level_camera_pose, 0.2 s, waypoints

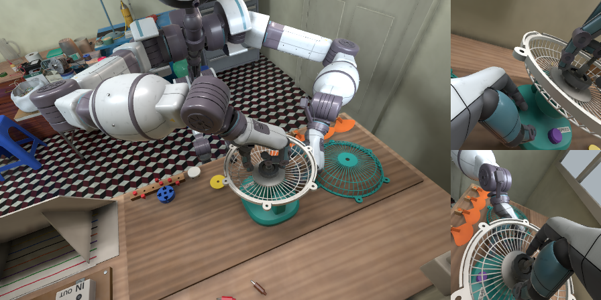R 46 472 370, 0 100 -1, 100 0 1, 41, tips 21 16 153, 21 100 154, 8 54 93. L 108 595 417, -78 60 -18, -33 -15 93, 18, tips 21 -31 153, 22 -85 155, 9 -54 93. Base. Camera 1454, -10 73 67, 99 13 0
R511618342500600499600500501041t500500500i500500500m500500500 L527649354422560482467485593018t500500500i500500500m500500500 B500500500

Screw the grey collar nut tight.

R512619342500600500592500540040t500499500i500499500 L528652354422561483466483592027i493483501
